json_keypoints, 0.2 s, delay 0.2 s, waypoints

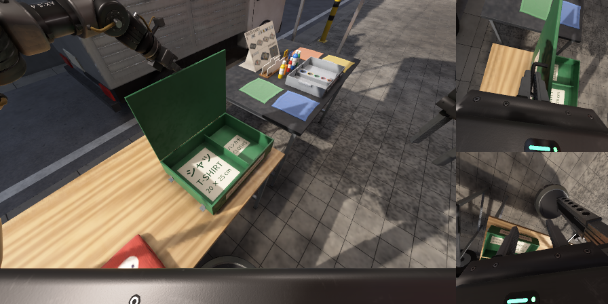R 358 -444 1254, -8 15 -99, -100 0 8, 56. L 768 185 1223, 47 -41 -78, -65 -76 0, 8. Base. Head 0 52. Camera 124 -1 1543, 62 0 -79, 0 -100 0
{"right": {"points": [367.7, -461.6, 1372.7, 396.4, -443.9, 1251.4, 320.4, -443.8, 1257.3]}, "left": {"points": [711.6, 234.4, 1316.4, 759.3, 174.9, 1222.8, 777.5, 195.9, 1222.8]}, "base": [0.0, 0.0, 0.000], "head": [0.000, 0.908]}

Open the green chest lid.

{"right": {"points": [368.6, -460.1, 1373.1, 397.2, -442.6, 1251.7, 321.2, -442.6, 1257.8]}, "left": {"points": [721.0, 243.8, 1305.6, 770.9, 188.2, 1211.2, 784.1, 203.7, 1211.2]}, "base": [0.1, 0.0, 0.000]}
